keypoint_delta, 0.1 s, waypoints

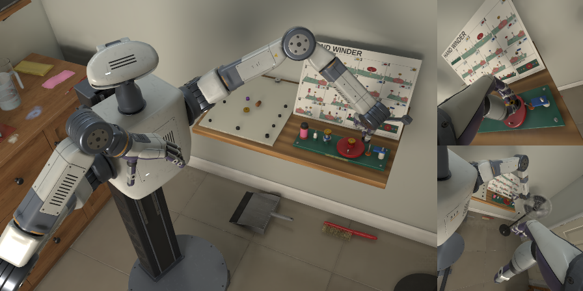R -219 728 678, -1 100 0, 83 0 56, 96, tips 15 -12 123, 21 106 124, 4 106 125, -13 107 122, -28 104 102. L 426 1084 1108, -2 100 4, -19 4 -98, 6, tips 15 -36 124, 24 -57 126, 6 -57 125, -10 -43 56, -22 -42 51. Base. Camera 1186, -6 70 71, 100 9 0

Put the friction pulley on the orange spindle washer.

R500500500 L511506493507500507507500495t501485494i499508498m500506497r500500500l500500500 B500500500
